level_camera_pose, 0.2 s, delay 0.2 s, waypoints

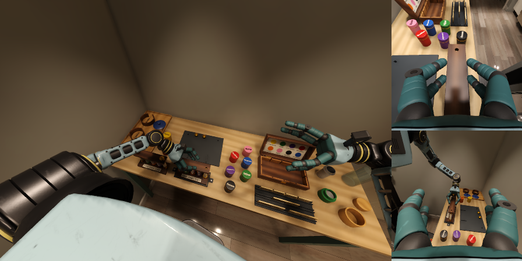R 284 338 218, -97 12 22, 20 -15 97, 112, tips 19 -66 131, 19 66 131, -19 66 131, -19 -66 131. L -12 601 286, 76 62 -22, -28 0 -96, 34, tips 19 25 131, 19 -25 131, -19 -27 131, -19 28 131. Base. Camera 748, 0 78 63, 100 0 0
R571585304403512522520485597112t500500500i500500500m500500500r500500500 L497650321576562478472500404034t500500500i500500500m500500500r500500500 B500500500

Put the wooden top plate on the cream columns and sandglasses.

R571585305403512522520485597112 L497652321576562478472500404034i500499500m500516495r500483496
